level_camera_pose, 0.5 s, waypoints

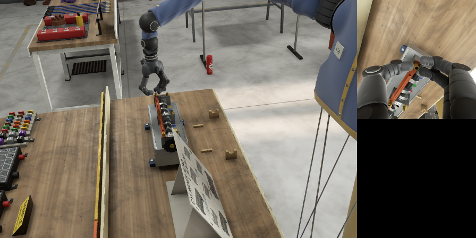R -165 903 1714, 0 100 0, 81 0 59, 12, tips 0 -18 159, 15 16 160, -15 17 160. Base. Camera 1081, -3 52 85, 100 5 0
R459726679500600500581500559012t500500500i500500500m500500500 B500500500

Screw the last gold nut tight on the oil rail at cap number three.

R458726677500600500498500600012m500501502
